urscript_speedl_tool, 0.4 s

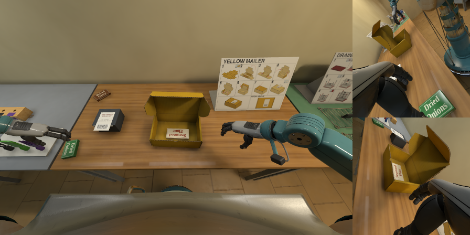R 238 459 211, -1 100 0, -71 -1 70, 71, tips 15 4 125, 21 90 125, 4 89 126. L -532 480 214, 1 100 1, -97 1 -25, 85, tips 15 4 124, 21 -97 125, 5 -97 125. Base. Head 0 55. Camera 592, 0 82 58, 100 0 0

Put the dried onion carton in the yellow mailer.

speedl(in_tool([-0.003, -0.001, -0.001, 0.00, -0.01, -0.01]), a=5) # right
rq_move(65) # right
set_thumb([0.000, 0.000, 0.000]) # right
set_index([0.000, 0.000, 0.000]) # right
set_middle([0.000, 0.000, 0.000]) # right
speedl(in_tool([-0.005, 0.016, 0.056, 0.00, 0.00, 0.03]), a=5) # left
rq_move(27) # left
set_thumb([0.000, 0.000, 0.000]) # left
set_index([0.000, 0.000, 0.000]) # left
set_middle([0.000, 0.000, 0.000]) # left
set_base([0.000, 0.000, 0.000])
set_head([0.00, 0.00])
